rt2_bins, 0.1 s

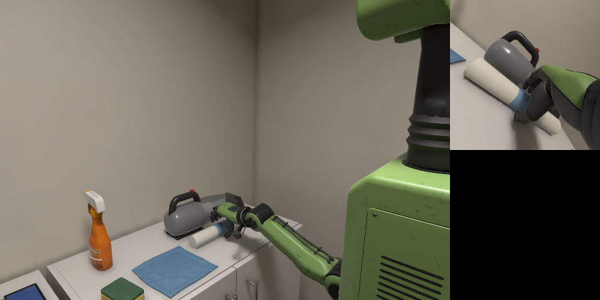R 686 -274 35, 53 -18 -83, 84 -1 54, 58, tips 15 10 125, 21 84 126, 4 82 125, -12 83 122. Camera -7 415 533, 68 -70 -22, -72 -70 0

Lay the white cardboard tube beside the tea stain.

0 129 128 127 128 128 128 119 128 129 128 128 127 128 128 127 128 128 127 128
